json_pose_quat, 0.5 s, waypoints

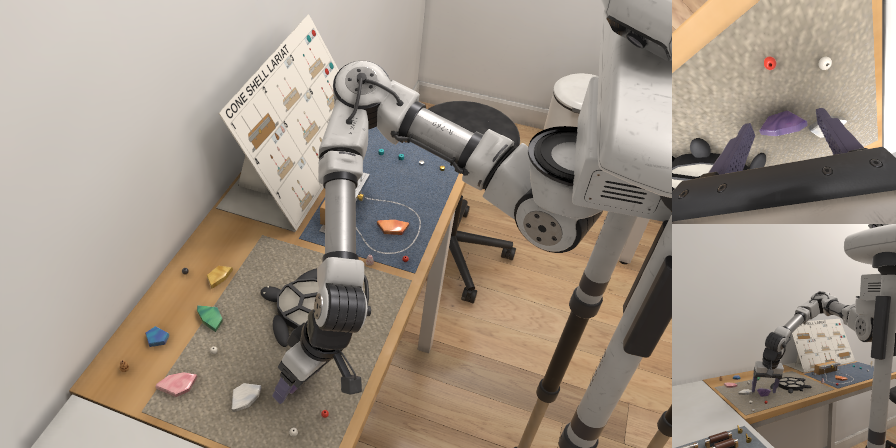R 591 226 36, 32 2 -95, 40 91 15, 80. Base. Camera 351 832 1040, 20 -69 -70, -96 -28 0
{"arm": {"position": [0.591, 0.226, 0.036], "rotation": [0.156, 0.214, 0.963, 0.043], "gripper": 0.080}, "base": [0.000, 0.000, 0.000]}

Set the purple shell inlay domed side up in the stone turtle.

{"arm": {"position": [0.586, 0.231, 0.028], "rotation": [0.396, 0.218, 0.892, -0.008]}}
